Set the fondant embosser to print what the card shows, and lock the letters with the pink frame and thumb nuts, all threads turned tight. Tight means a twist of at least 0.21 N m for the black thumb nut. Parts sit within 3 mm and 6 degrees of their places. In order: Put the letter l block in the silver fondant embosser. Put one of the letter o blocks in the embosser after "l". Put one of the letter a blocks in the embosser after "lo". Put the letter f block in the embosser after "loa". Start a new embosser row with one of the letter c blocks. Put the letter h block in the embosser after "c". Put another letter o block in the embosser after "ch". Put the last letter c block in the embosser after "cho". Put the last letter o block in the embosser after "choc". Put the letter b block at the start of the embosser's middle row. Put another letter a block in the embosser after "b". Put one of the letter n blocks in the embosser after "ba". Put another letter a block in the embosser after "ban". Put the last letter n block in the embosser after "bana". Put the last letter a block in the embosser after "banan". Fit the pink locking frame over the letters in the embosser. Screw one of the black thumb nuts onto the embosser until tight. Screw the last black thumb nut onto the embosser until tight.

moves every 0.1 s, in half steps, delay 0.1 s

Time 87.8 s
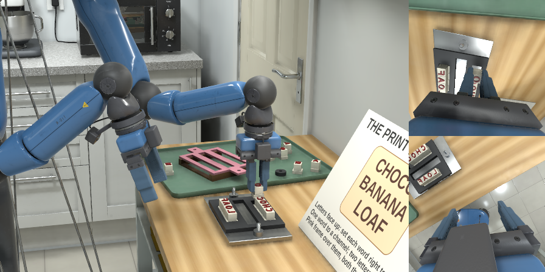C518 R478632566534594495487500401094e392621577 L533654619500600500598500521019e465610658

L500510500
L500512500
L500512500
L499510498
L499508498
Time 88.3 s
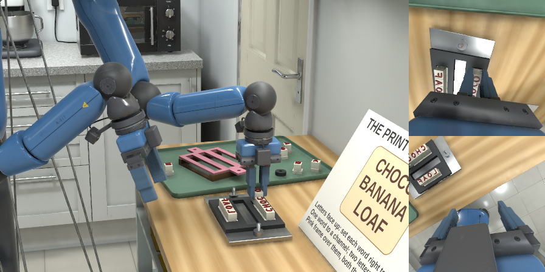C518 R478632566534594495487500401094e392621577 L533657619500600500598500521019e465610658

L500508500
L500508500
L500506500
L498502501500500500510
L498502501500500500506
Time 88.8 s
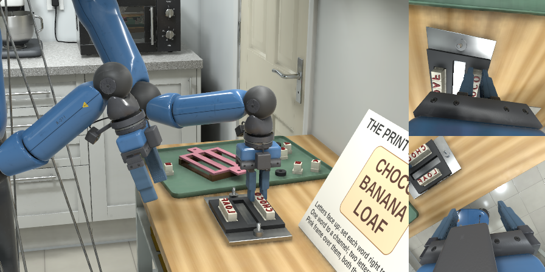C518 R478632566534594495487500401094e392621577 L533659619500600500598500521019e464610658

hold
L500500500
hold
hold
hold
hold
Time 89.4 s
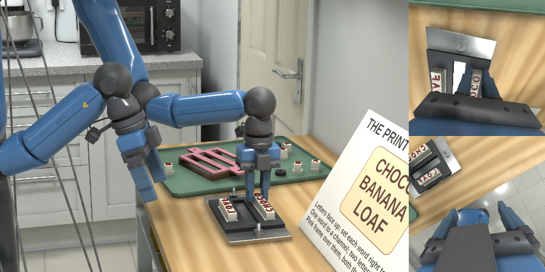C518 R478632566534594495487500401094e392621577 L533660619500600500598500521025e464610658

L500488500
L500478500500500500503
L501474502
L503476510500496500500
L508484529500484500500
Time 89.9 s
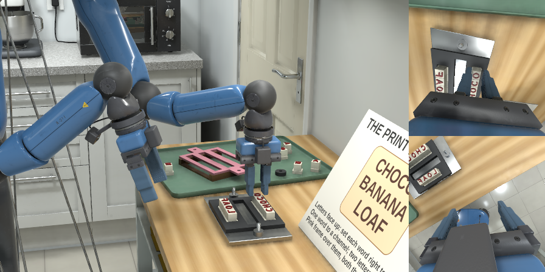C518 R478632565534594495487500401094e392621577 L533655619500600500598500521028e465610658

L516494552500470500500
L526500580500454500500
L531500601500442500500
L534500613500436500500
L535500617500434500500
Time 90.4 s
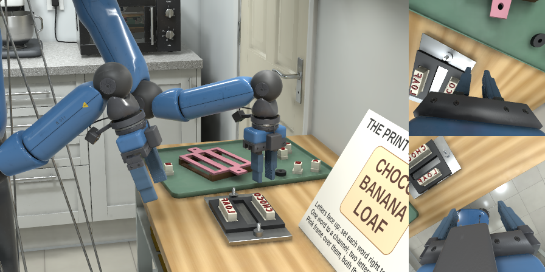C518 R478632566534594495487500401094e392621577 L540654639500600500582500558028e465611664

L535500617500432500500
L537498616502432499500
L537498616502434499500
L535498617502434499500
L536500619500434500500
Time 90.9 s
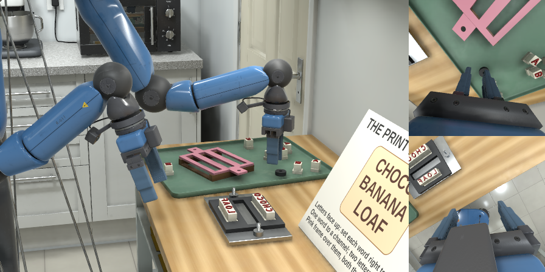C518 R478632565534594495487500401094e392621577 L550654671500600500531500595028e470610675

L535500617500434500500
L534498611502436499500
L531498599502442499500
L522504575502456499500
L515508548502472499500
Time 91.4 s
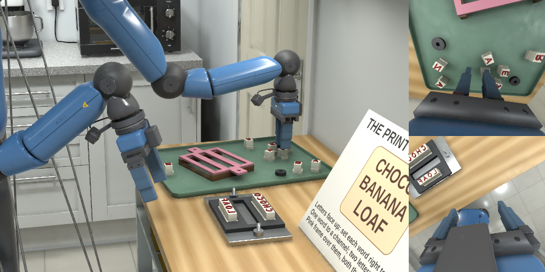C518 R478632566534594495487500401094e392621577 L559654701500600500472500596028e480604687

L508508523499486498500
L502504508
hold
hold
hold
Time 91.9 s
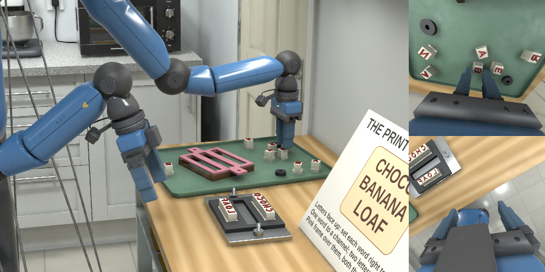C518 R478632566534594495487500401094e392621577 L560656706500600500463501593028e482602690

L499508502502500501500
L499518502
L499522502
L500522500
L500514500
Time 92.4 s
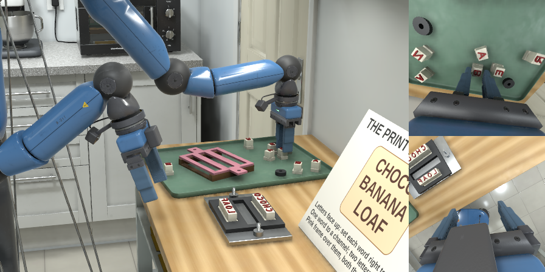C518 R478632566534594495487500401094e392621577 L560660706500600501463499593028e482602690

L500506500500500500472
hold
hold
hold
hold
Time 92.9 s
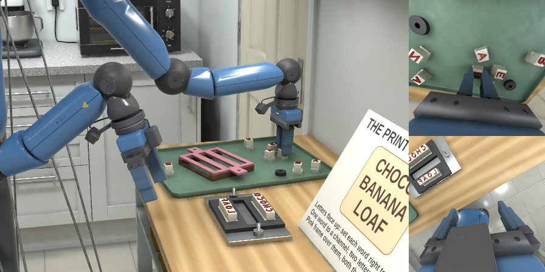C518 R478632566534594495487500401094e392621577 L560661706500600501463499593019e482602690

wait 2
L500492500
L500480500
L500460500
L497448497500498500500
L494456487500494500500
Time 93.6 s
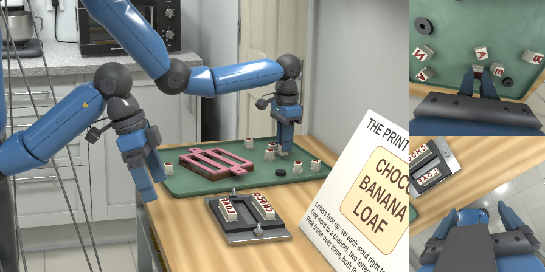C518 R478632566534594495487500401094e392621577 L560657706500600501463499593019e482602690

L492474469500488500500
L483488438500478500500
L474496410500470500500
L468500388500462500500
L465500377500456500500
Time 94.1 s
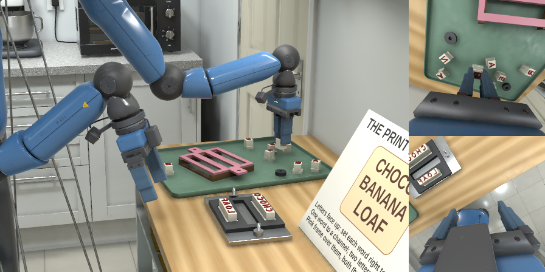C518 R478632566534594495487500401094e392621577 L556650693500600501449499586019e478605684

L464500373498454501500
L464500373498456501500
L464500373498456501500
L464500375498454501500
L466500374498454501500
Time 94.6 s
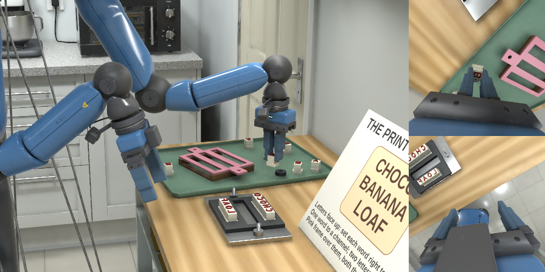C518 R478632566534594495487500401094e392621577 L547650659500600501418499557019e470610672

L466500372498456501500
L466500372499456498500
L464500373499454498500
L464498373498454501500
L467498376498456501500
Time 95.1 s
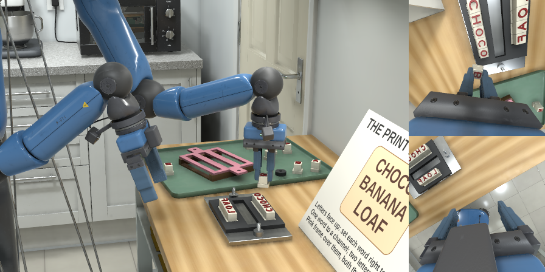C518 R478632566534594495487500401094e392621577 L537650624500600501402500518019e467609659

L469500384498458501500
L471502398498462499500
L480504427498474499500
L489506457498484501500
L495506483
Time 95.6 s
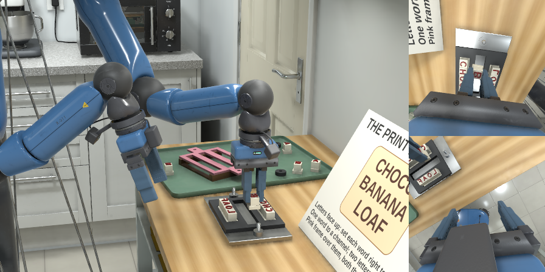C518 R478632565534594495487500401094e392621577 L529651595500600501402501483019e468604645

L498502494
hold
hold
hold
L500502500
L501506502499498498500
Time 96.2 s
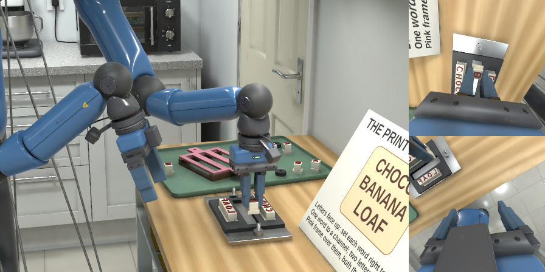C518 R478632566534594495487500401094e392621577 L528652593500600500402500479019e468603644

L501508502
L501508502
L500510500
L500512500
L500510500
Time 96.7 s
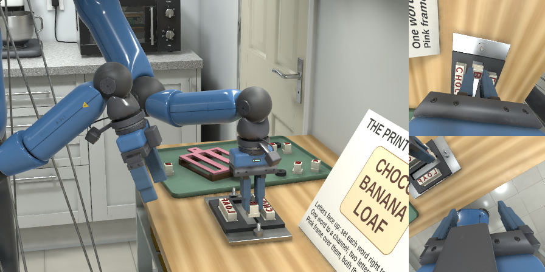C518 R478632566534594495487500401094e392621577 L528654593501600500402501479019e468604645

L500510500
L498510501
L498510501
L500510500
L500510500
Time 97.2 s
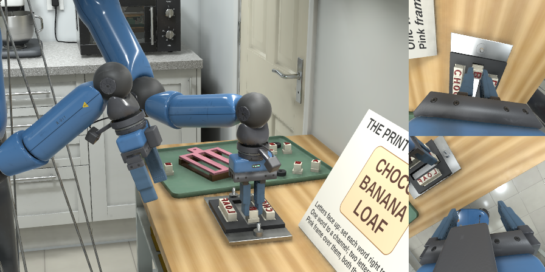C518 R478632566534594495487500401094e392621577 L528657593501600500402501479019e467604645

L499508498
L499508498
hold
L502502499500500500510
L500502500500500500509
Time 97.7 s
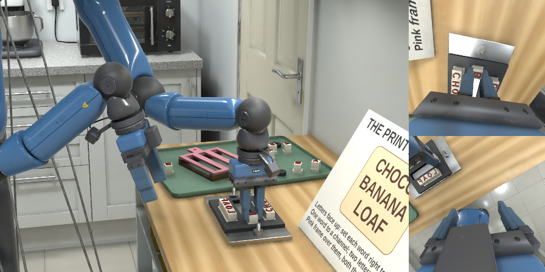C518 R478632565534594495487500401094e392621577 L528659592501600500402501479019e467604645

hold
hold
hold
hold
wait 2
L500490500
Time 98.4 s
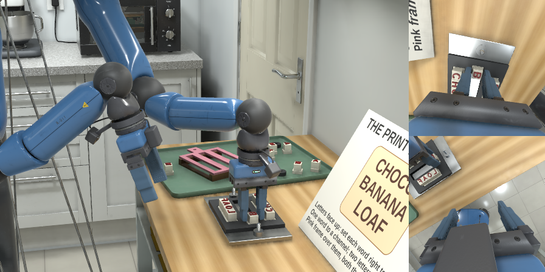C518 R478632566534594495487500401094e392621577 L528660592501600500402500479028e467604645

L500480500
L502474501
L505474509500498500500
L516484529500492500500
L529494552499484498500
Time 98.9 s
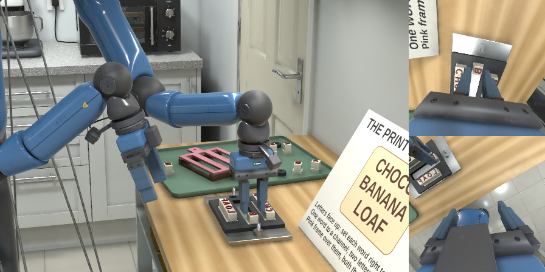C518 R478632565534594495487500401094e392621577 L529655593501600500402501478028e468604645

L545500581499474498500
L557500605501468498500
L565500617501464496500
L567500619501462496500
L565500619501462496500
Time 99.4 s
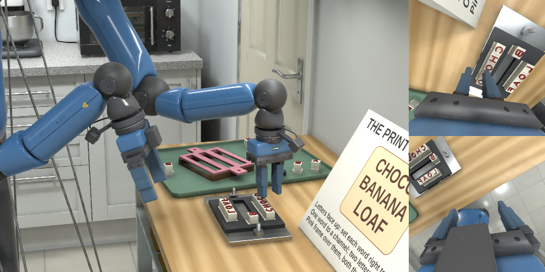C518 R478632566534594495487500401094e392621577 L542654616503600500411503454028e471606655

L565498619499464496500
L565498619499464496500
L567498619500462494500
L567500619500462494500
L565500619499464496500
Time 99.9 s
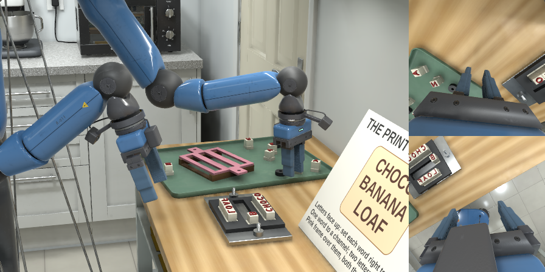C518 R478632565534594495487500401094e392621577 L560654649507600501433505426028e479604667

L563498613499466496500
L556498601498468494500
L541504576499476496500
L527508549501484498500
L514506523501492498500
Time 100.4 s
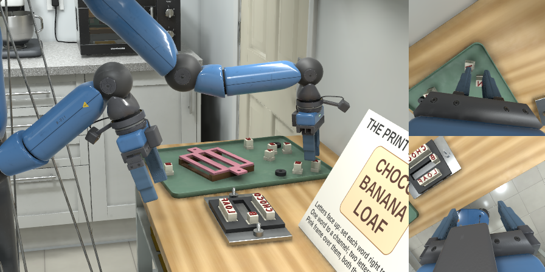C518 R478632566534594495487500401094e392621577 L576655678509600501458505409028e490596678

L504502507
L500500500
hold
hold
L501510502
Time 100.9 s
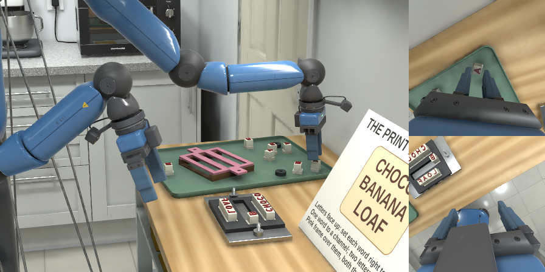C518 R478632565534594495487500401094e392621577 L577656681510599502462506408028e492594679

L502520501
L502522499
L500520500
L498514501
L498508501500500500472
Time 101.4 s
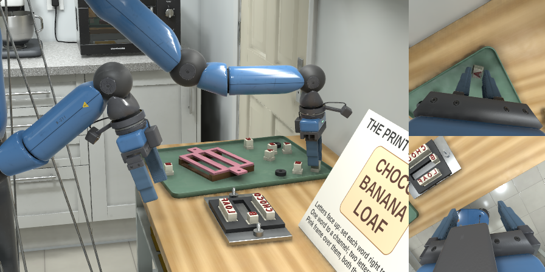C518 R478632566534594495487500401094e392621577 L578660681510599502462506408028e492594679

hold
hold
hold
hold
hold
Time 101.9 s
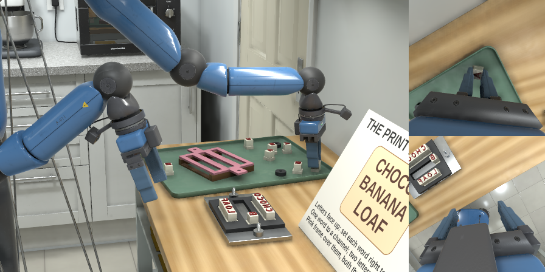C518 R478632566534594495487500401094e392621577 L578661681510599502462506408019e492594679

L500500500
L500492500
L500480500
L500460500
L495448497500502500500
L482456486500506500500
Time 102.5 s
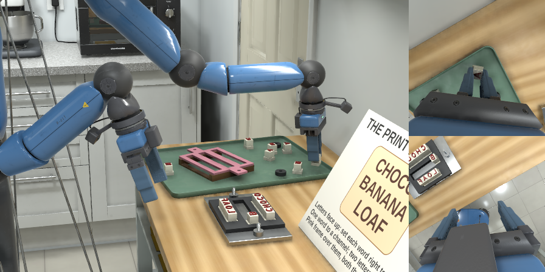C518 R478632566534594495487500401094e392621577 L578655681510599502462506408019e492594679

L459472472501512502500
L423488444501524502500
L389496418501536504500
L372500402501544504500
L370500392501548504500
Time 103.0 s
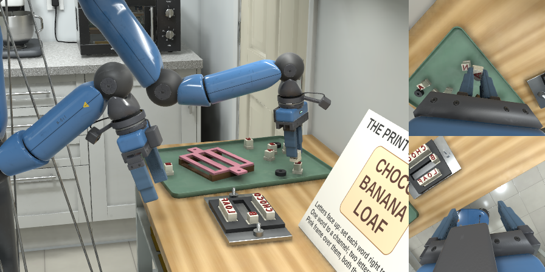C518 R478632566534594495487500401094e392621577 L558650667510600501442507419019e477606675

L378502392501550504500
L393504394501552504500
L409504398499552504500
L424502400499552504500
L439500404499546504500
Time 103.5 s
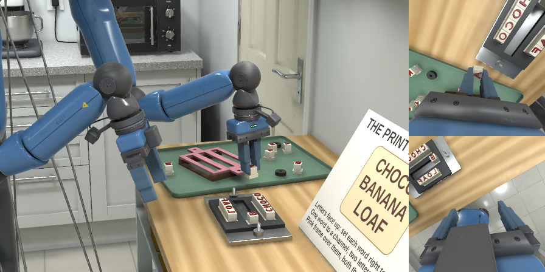C518 R478632566534594495487500401094e392621577 L529650638508600498411506454019e455616669

L452502407499538502500
L470500411497526503500
L483500413497514503500
L499500418495506503500
L512500422495502503500
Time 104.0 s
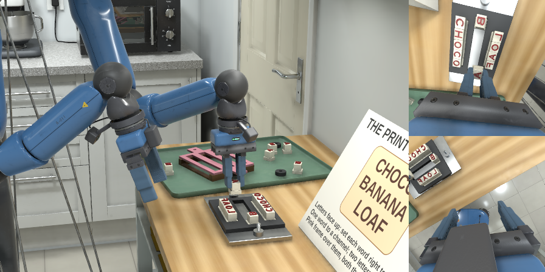C518 R478632566534594495487500401094e392621577 L520650614504600495402503479019e454615661

L525498431
L532500442496500501500
L528504459496500501500
L519508476
L508506492
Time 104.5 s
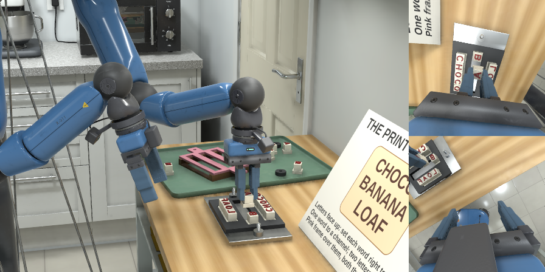C518 R478632565534594495487500401094e392621577 L526651598502600492402500479019e463609652

hold
L500500500
L500500500
hold
hold
L500502500
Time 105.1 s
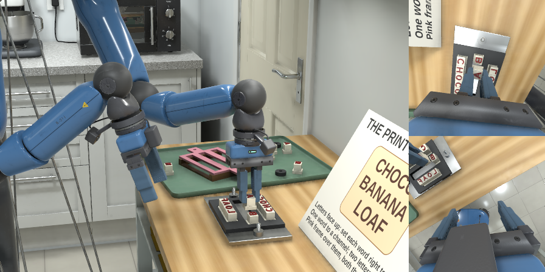C518 R478632565534594495487500401094e392621577 L527652598502600492402500479019e464608651

L500506500
L500508500
L498510501
L498512501
L500512500
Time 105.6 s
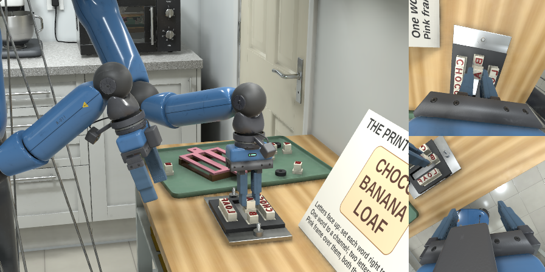C518 R478632566534594495487500401094e392621577 L527654598502600492402500479019e464608651

L500510500
L501510502
L501510502
L500510500
L500510500
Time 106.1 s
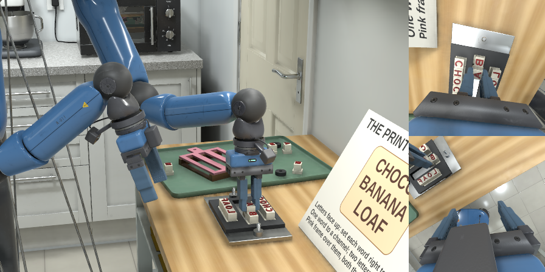C518 R478632566534594495487500401094e392621577 L527657598502600492402500479019e463609651

L500510500
L499508498
L499506498
L499504498
L500504500498500501510
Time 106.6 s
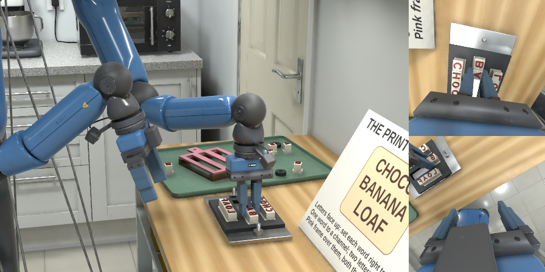C518 R478632566534594495487500401094e392621577 L527659598502600492402500479019e463609651

L500502500500500500509
hold
hold
hold
hold
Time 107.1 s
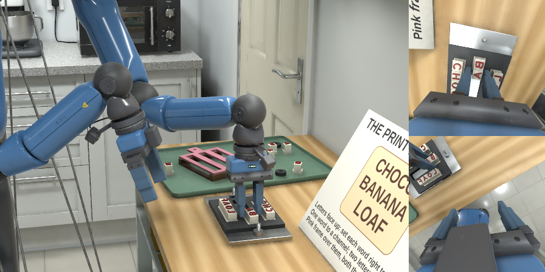C518 R478632566534594495487500401094e392621577 L527660597502600492402500479028e463609651

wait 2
L500490500
L500480500
L501474502
L504474507500502500500
L514482529500506500500
